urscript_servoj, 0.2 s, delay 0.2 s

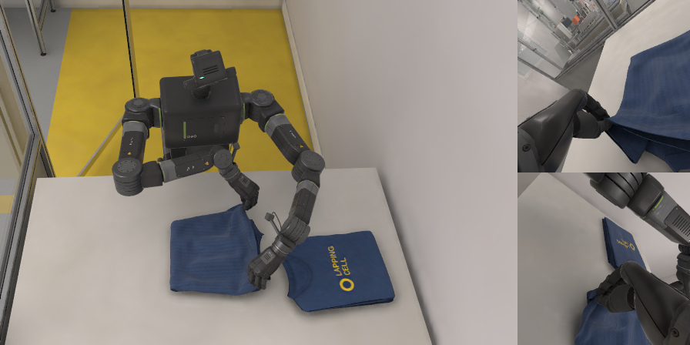R joints 107 12 -88 114 65 -66 50, 397 125 889, 8 -1 -100, 52 85 3, 0, tips 13 39 125, 22 52 126, 3 50 127, -12 47 121, -28 49 109. L joints 96 23 -72 51 103 -62 -44, 706 102 889, 13 -10 -99, -42 89 -15, 0, tips 15 -43 124, 20 -55 126, 6 -49 126, -13 -47 122, -27 -49 110. Torso joints 171. Base. Camera 1565 -170 2465, -63 17 -76, 18 98 8
servoj([1.8693, 0.2011, -1.5375, 1.9953, 1.1422, -1.1572, 0.8686]) # right
rq_move(255) # right
set_thumb([0.013, 0.039, 0.125]) # right
set_index([0.022, 0.052, 0.126]) # right
set_middle([0.003, 0.050, 0.127]) # right
set_ring([-0.012, 0.047, 0.121]) # right
set_little([-0.028, 0.049, 0.109]) # right
servoj([1.6785, 0.4071, -1.2648, 0.8949, 1.8027, -1.0824, -0.7691]) # left
rq_move(255) # left
set_thumb([0.015, -0.043, 0.124]) # left
set_index([0.020, -0.055, 0.126]) # left
set_middle([0.006, -0.049, 0.126]) # left
set_ring([-0.013, -0.047, 0.122]) # left
set_little([-0.027, -0.049, 0.110]) # left
set_torso([0.171])
set_base([0.000, 0.000, 0.0000])

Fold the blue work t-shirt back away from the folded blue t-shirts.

servoj([1.8869, 0.2281, -1.5086, 2.0137, 1.1757, -1.1729, 0.8726]) # right
set_thumb([0.017, 0.059, 0.118]) # right
set_index([0.020, 0.042, 0.122]) # right
set_middle([0.004, 0.042, 0.123]) # right
set_ring([-0.012, 0.048, 0.121]) # right
set_little([-0.028, 0.050, 0.109]) # right
servoj([1.6975, 0.3969, -1.2578, 0.8953, 1.7986, -1.0944, -0.7461]) # left
set_thumb([0.020, -0.077, 0.106]) # left
set_index([0.019, -0.033, 0.116]) # left
set_middle([0.005, -0.038, 0.120]) # left
set_base([0.000, 0.000, -0.0002])
